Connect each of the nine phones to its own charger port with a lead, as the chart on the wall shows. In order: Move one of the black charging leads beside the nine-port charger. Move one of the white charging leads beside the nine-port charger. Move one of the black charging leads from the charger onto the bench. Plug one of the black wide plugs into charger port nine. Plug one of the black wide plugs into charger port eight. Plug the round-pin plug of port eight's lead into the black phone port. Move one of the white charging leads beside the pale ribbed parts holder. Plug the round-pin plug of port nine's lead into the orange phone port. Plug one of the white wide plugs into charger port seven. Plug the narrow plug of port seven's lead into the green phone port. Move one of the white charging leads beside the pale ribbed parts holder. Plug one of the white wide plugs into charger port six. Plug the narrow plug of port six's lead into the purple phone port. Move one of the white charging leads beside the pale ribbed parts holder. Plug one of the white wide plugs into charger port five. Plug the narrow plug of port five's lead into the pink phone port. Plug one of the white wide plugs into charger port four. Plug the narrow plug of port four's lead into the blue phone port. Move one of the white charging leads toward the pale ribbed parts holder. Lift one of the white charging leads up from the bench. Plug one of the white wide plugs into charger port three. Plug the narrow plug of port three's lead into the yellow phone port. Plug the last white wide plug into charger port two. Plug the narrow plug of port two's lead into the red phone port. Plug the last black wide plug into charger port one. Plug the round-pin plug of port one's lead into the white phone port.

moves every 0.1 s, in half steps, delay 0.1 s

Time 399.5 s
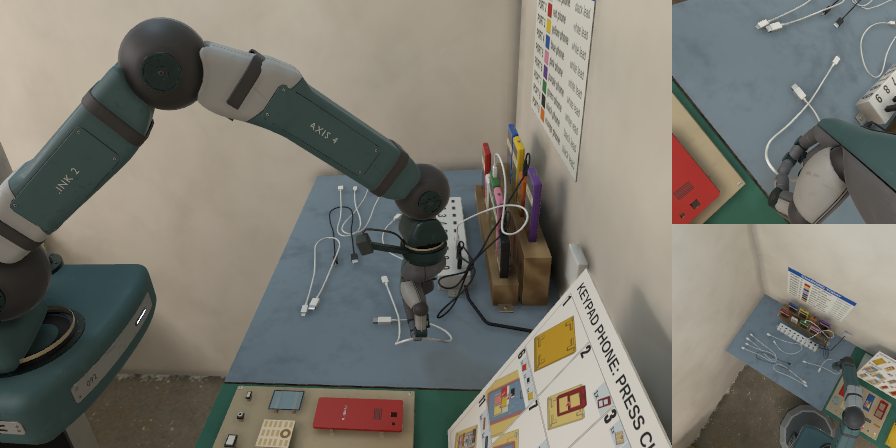C528 R521635407500580440500560580000t518539606i520551608m507545563e453527402

R489418554499488502500
R488420562499486502500
R486424570500486500500
R487428575500484500500
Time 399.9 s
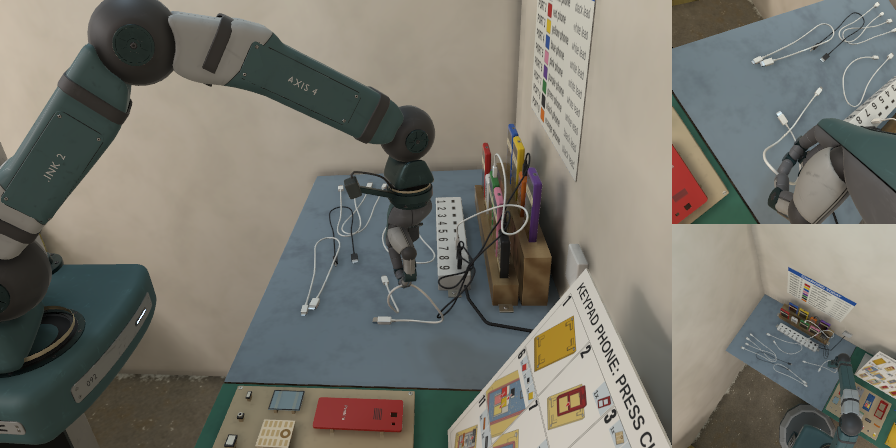C528 R518618419506580440493560580000t518538606i520551608m507545563e446520406

R486432576499484502500
R485434578499484502500
R484440582500482500500
R483446584500482500500
